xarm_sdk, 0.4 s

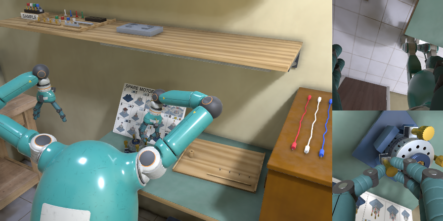R 411 -118 980, -12 26 -96, -46 84 28, 6, tips 0 -10 145, 12 12 147, -12 14 147. L 320 341 1095, 0 0 -100, 0 -100 0, 126, tips 0 75 145, 12 -74 147, -12 -74 147. Camera -834 -500 1815, 86 20 -46, 22 -98 0
right.set_servo_cartesian([410.6, -117.8, 980.1, 163.5, 1.0, -151.6])
right.set_gripper_position(42)
right.move_thumb(0.0, -10.5, 144.9)
right.move_index(11.5, 11.9, 146.7)
right.move_middle(-11.5, 14.0, 147.3)
left.set_servo_cartesian([319.6, 341.1, 1094.8, -180.0, 0.0, 0.0])
left.set_gripper_position(850)
left.move_thumb(0.0, 75.1, 145.4)
left.move_index(11.5, -74.0, 146.6)
left.move_middle(-11.5, -74.0, 146.6)

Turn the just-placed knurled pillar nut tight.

right.set_servo_cartesian([410.7, -115.6, 980.1, 163.0, 1.2, -151.1])
right.set_gripper_position(0)
right.move_thumb(0.0, -2.5, 142.0)
right.move_index(11.5, 4.1, 143.6)
right.move_middle(-11.5, 2.1, 142.5)
left.set_servo_cartesian([319.7, 341.4, 1094.7, -180.0, 0.0, 0.0])
